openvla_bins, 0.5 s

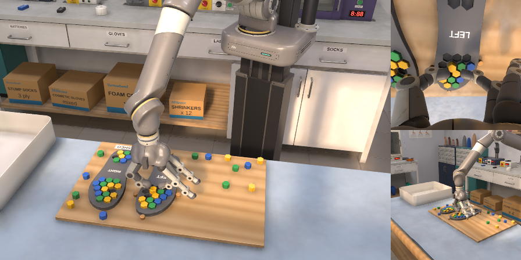R -120 173 1185, 5 83 55, 99 4 -16, 21, tips 0 -25 158, 30 121 161, 0 19 160, -30 117 164. Base. Camera 862, 1 -83 -56

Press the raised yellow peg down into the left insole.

138 137 134 127 133 122 35 128 128 129 128 129 126 128 128 128 128 130 126 128 128 128
